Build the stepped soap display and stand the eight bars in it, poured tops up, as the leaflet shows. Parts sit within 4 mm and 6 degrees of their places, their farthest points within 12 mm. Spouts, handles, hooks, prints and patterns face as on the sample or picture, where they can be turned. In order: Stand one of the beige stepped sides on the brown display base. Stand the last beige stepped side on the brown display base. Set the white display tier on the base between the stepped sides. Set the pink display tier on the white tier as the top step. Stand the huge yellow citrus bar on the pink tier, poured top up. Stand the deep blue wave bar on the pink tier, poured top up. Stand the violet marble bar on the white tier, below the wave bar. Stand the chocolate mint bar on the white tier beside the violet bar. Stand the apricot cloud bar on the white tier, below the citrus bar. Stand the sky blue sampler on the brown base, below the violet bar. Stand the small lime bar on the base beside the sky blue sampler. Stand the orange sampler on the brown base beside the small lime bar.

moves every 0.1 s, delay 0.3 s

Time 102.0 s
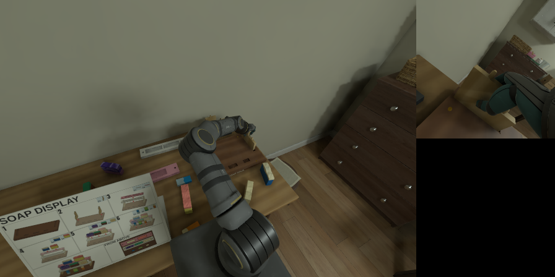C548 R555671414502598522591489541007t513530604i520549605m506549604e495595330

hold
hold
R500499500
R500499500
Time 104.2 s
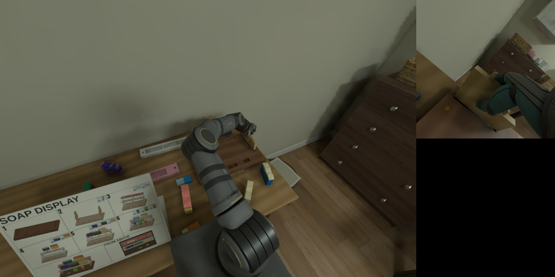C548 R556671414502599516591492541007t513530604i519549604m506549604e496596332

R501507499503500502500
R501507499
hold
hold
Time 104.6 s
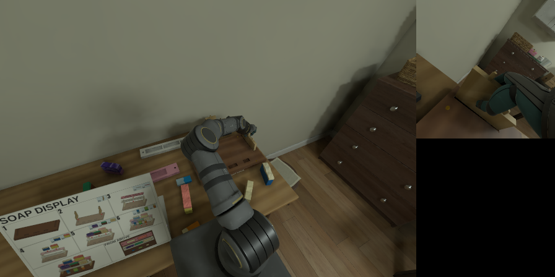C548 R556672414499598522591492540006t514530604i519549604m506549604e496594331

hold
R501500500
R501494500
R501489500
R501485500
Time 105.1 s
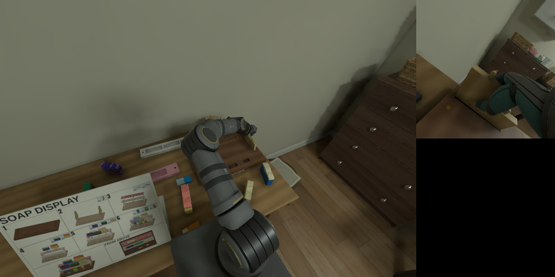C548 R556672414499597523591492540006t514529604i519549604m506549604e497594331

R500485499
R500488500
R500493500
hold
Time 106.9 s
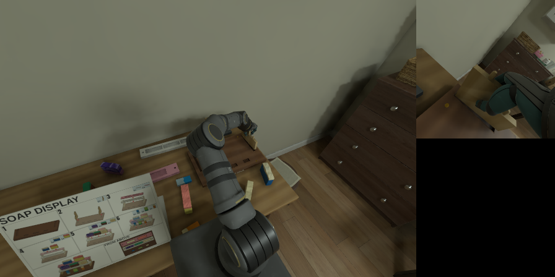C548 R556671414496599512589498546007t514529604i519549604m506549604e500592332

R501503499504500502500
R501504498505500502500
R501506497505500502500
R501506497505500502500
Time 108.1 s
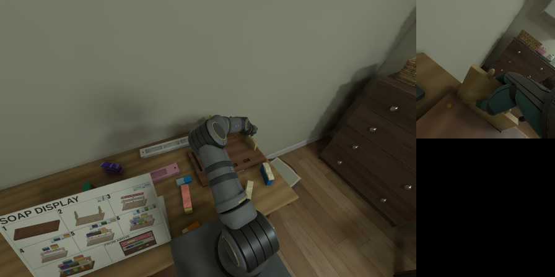C548 R556673414492597521589497545007t514530604i520549604m505549604e502589332

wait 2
R500504499t499513496i499493498m500494498
Rt500504498i500498499m500498499
Rt500499500i500501500m500501500
Rt500499500i500501500
Rt500498500i500502500m500502500
Rt500498500i500502500m500502500
Rt500498500i500502500m500502500
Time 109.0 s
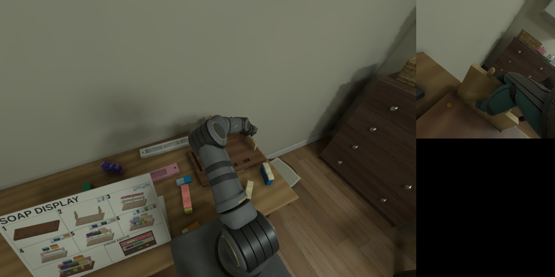C548 R556674413492598521589498545009t514529603i520550605m505550605e502589332

Rt500498500m500502500
Rt499498500i500502500m500503500
Rt499498501
Rt499498501
Ri500501501
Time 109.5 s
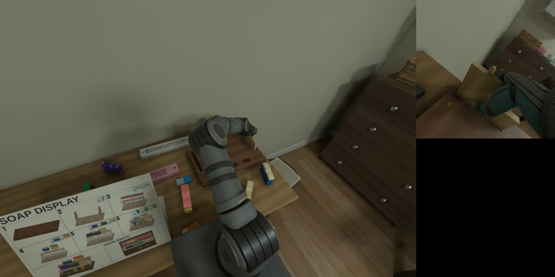C548 R556674413492598520589498545015t514525604i520553605m505554605e502590332

Rm500501501
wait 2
R501488499
R501475498
R502457496
R502447495t500498500i500502500m500501500
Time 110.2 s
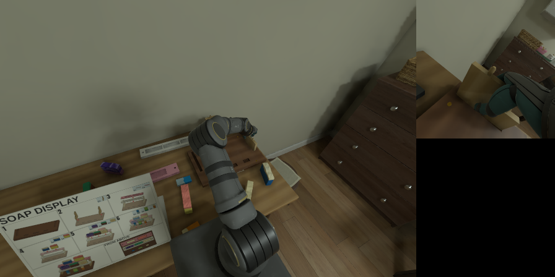C548 R556674413492598520589498545020t513523605i520555606m505556606e502589332

R502440496m500502500e496472482
R502441497500501501500
R501449500500501502500
R500462503500502502500
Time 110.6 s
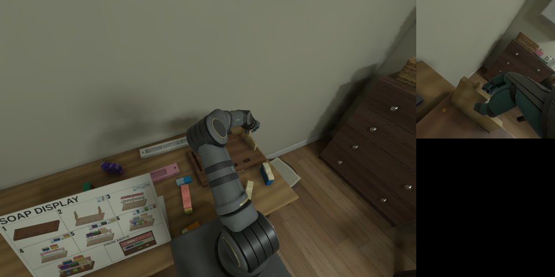C548 R556660412492598521589498545021t513523605i520556606m505557606e502583329

R499485505500501502500
R498506505
R498520504
R499523503
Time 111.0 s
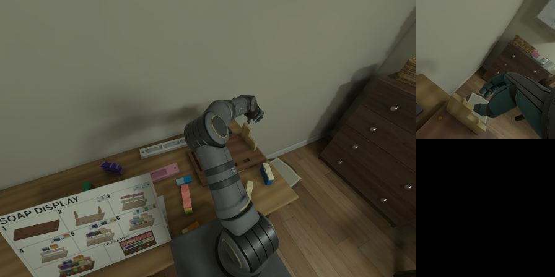C548 R557644412491597521590499544023t513521605i520557606m505558606e501575324

R500516502
hold
R500502500
hold
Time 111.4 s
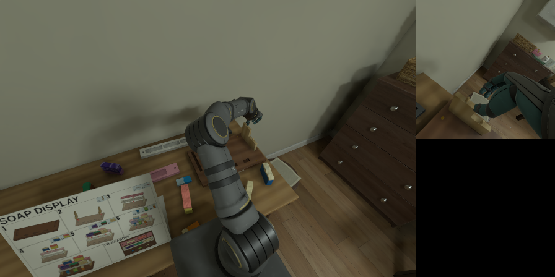C548 R556650413490597521590500544024t513521605i520557606m505558606e502578326

hold
R500507501
R500515501500501500500
R499526502
R499533503500501501500
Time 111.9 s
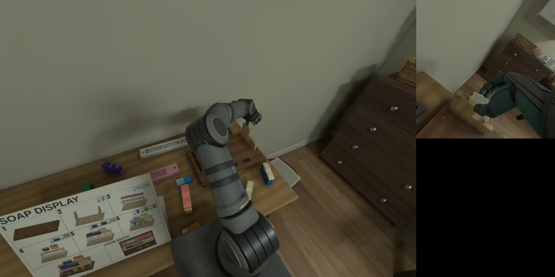C548 R556651413490597521590500544024t513521605i520557606m505558606e502578326

R499538504
R499538504
R499535503
R498531503t500503500i500497500m500497500
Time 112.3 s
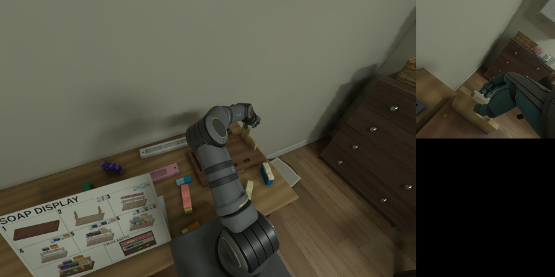C548 R556659414490597521590500543024t513521605i520557606m505558606e502583329

R499524502500500500500t500506499i500496499m500497499
R499518501t500502500i500498500m500497500
R500510501
hold
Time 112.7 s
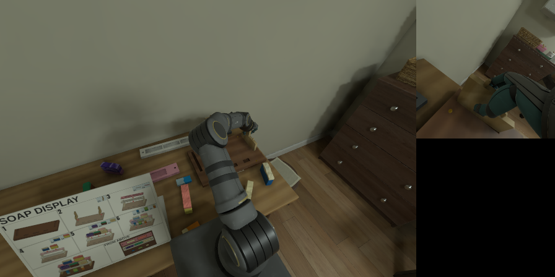C548 R555671415489597521590501543021t513523605i520556606m505557606e502590332

hold
Rt500502500i500496500m500497500
Rt500505500i500494500m500494500
Ri500494500
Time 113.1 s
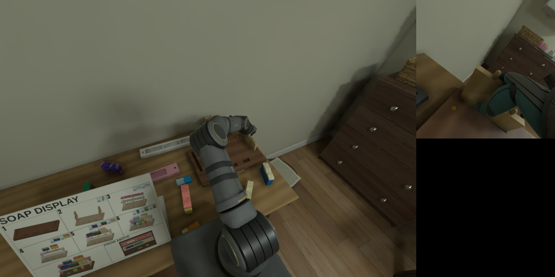C548 R555675416489597521590501543018t513524605i520555606m505555606e503592333

Rt500505500i500493500m500494500
Rt500501499i500498499m500498499
Rt501509497i499495497m500495497
Rt502517494i498492496m499493496
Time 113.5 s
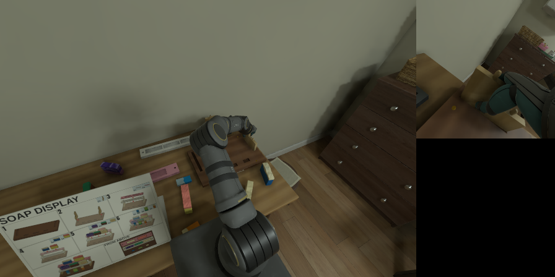C548 R555675416489597521590501543010t513527605i520550606m505550606e503592333

Rt502521492i498490496m499491495
hold
Ri498490496m499491495
hold
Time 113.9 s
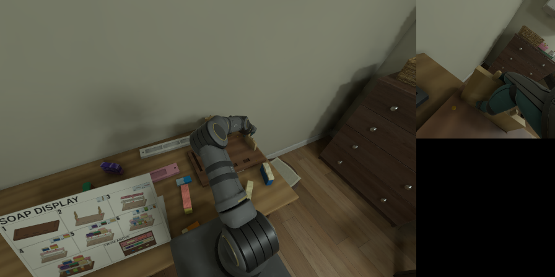C548 R555675416489597521590501543007t513529604i521548605m505549605e503592333

Rm500491496
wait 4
R500498500
hold
hold
R501502500
R501507500501501500500
R502511499
R502515499501501501500
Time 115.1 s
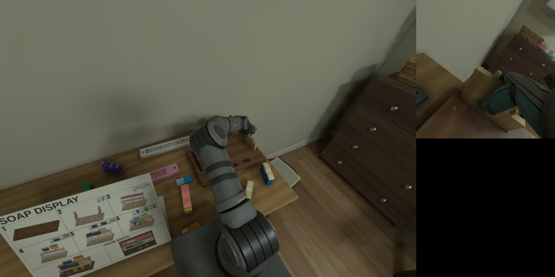C548 R555675416490597521590501543007t513529604i521548605m506549605e503592333

R502518499
R502518499
R502518499500501501500
R502518500
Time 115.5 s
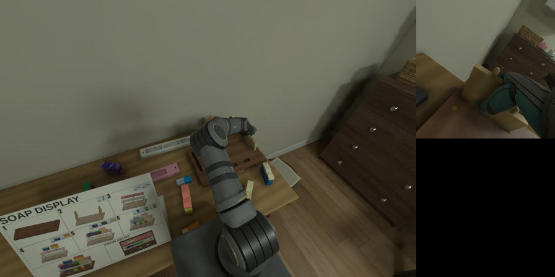C548 R556677416489597523591500542006t513529604i521548605m506548605e503593334

R501517500
hold
hold
hold
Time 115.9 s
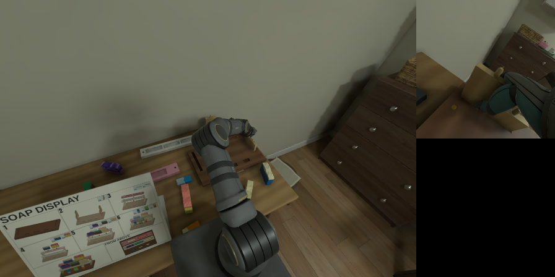C547 R556678417489596524591500542007t514527605i520546604m506546604e504593335

hold
R500510500
R500505500
R500501500
R500498500
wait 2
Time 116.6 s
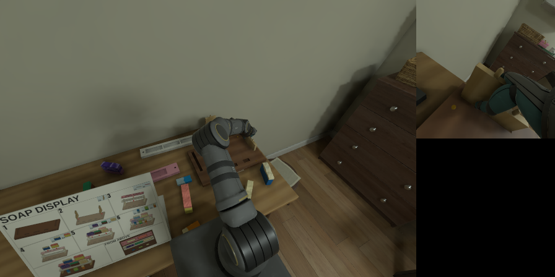C547 R556678416488596524591501542007t513527605i520546604m506546604e504593335

hold
Rt501511497i499496499m499496498
Rt500499500i500499500m500499500
Ri500501500m500501500
Rt500499500i500502500m500502500
Rt500499500i500503500m500503500
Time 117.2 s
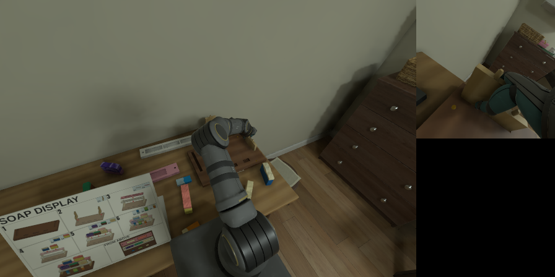C548 R556678415488597523591501541009t513525605i520547605m506547605e504592334

Rt500498500i500503500m500503500
R500500500t500494499i500507500m500508500
Rt500496499i500507500
Rt500498500i500506501m500506501
Rt500501500
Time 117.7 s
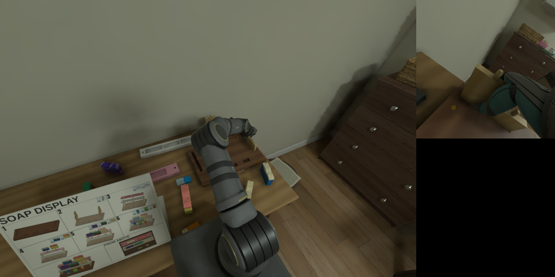C548 R556677415489597523591501541017t513522605i520551605m506552605e504592334

Rt500501500
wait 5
R500501500
hold
hold
R500489499
R501476498
R502457496
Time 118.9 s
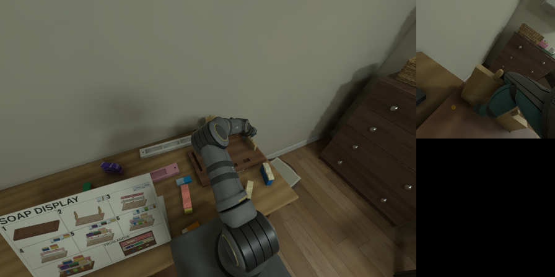C548 R556678415489597523591501541024t513521604i520557606m506557606e504593334

R503446495500499500500i500499500m500499500
R501445496500495499500t500502500
R499451498500490498500
R494462502500484497500
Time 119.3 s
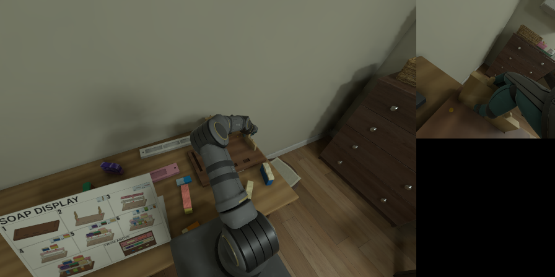C548 R556669415489597523591501541024t513521604i520557606m506557606e503585330

R491473505500479496500
R487482507501477495500
R486486509501476495500
R482489511502477494500
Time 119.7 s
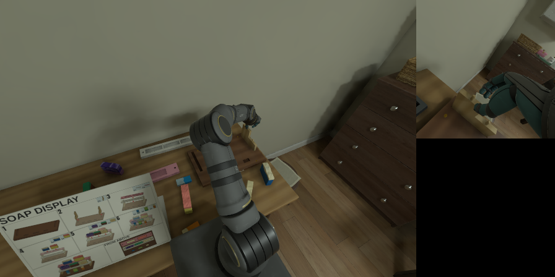C548 R556654414488597522587499550021t513523604i520556606m506557606e505577326

R480492513501477494500
R477495514501477494500
R474496516501476494500
R472498517502476494500
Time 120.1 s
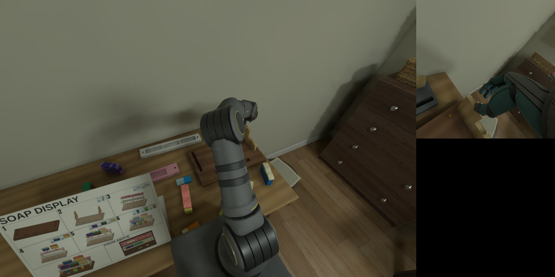C548 R550649417489597520568493573021t513523604i520556606m506557606e513569323

R470499518502476494500
R468501518501477495500
R467501519501477495500
R467502519500477495500
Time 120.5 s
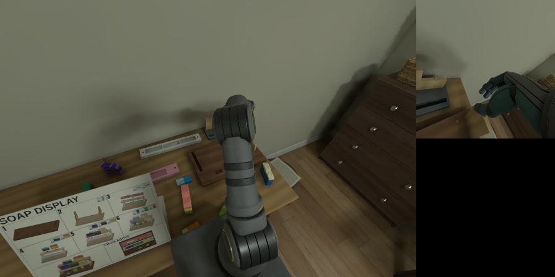C548 R541648422491598518544488589021t513523604i520556606m506557606e520567323

R467502519501476495500
R468502518500476495500
R469502517500476495500
R471501517500477496500
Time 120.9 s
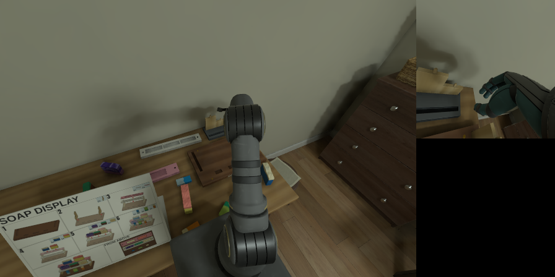C548 R532648427492598517522485597021t513523604i520556606m506557606e524569325

R472502516500477496500
R474502515501477497500
R476503514501477497500
R482503511501481498500
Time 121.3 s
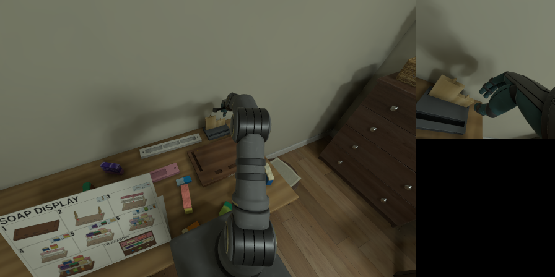C548 R520649434494599515490485598021t513523604i520556606m506557606e530576330

R487504508501484499500
R492508505
R496512503500495500500
R499511501500498500500
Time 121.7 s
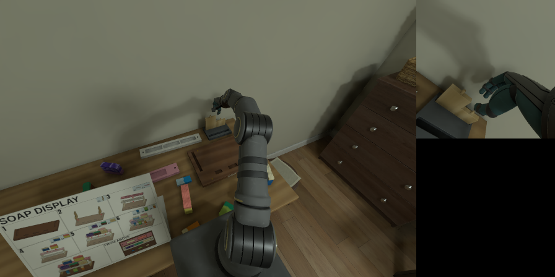C548 R512650438494599514465485593021t513523604i520556606m506557606e533584334

hold
hold
hold
R499507500
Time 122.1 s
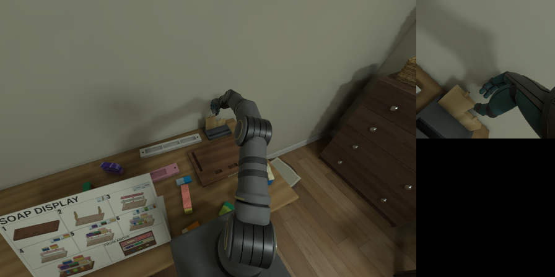C548 R511653439494599514459485590021t513523604i520556606m506557606e533587336

R499515501
R498525502
R498532503
R498537503
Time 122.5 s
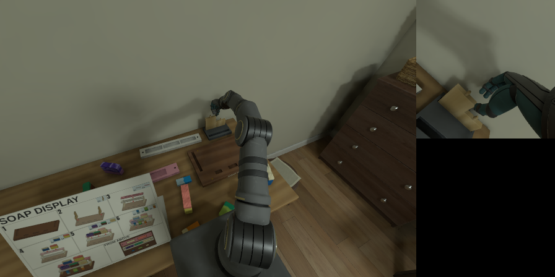C548 R511654439494599514459485590021t513523604i520556606m506557606e534589336

R498538503
R499536502
R499531502
R500524501
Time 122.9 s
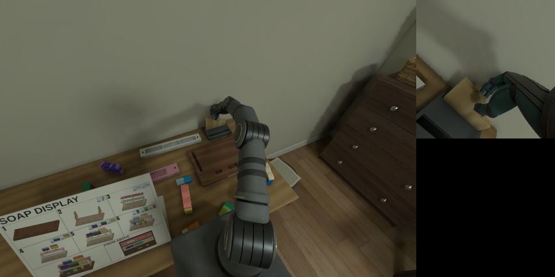C548 R510665440494599514459485590021t513523604i520556606m506557606e534596339

R500517501
R500509500
hold
hold
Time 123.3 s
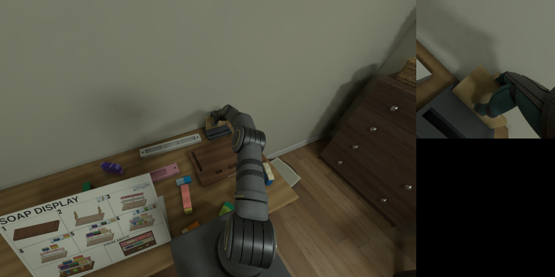C548 R510675441493599514459485590021t513523604i520556606m506556606e533602340

R500500500t500502500i500496500m500496500
Rt500504500i500494500m500494500
Ri500494500m500494500
Rt500504500i500493499m500494499
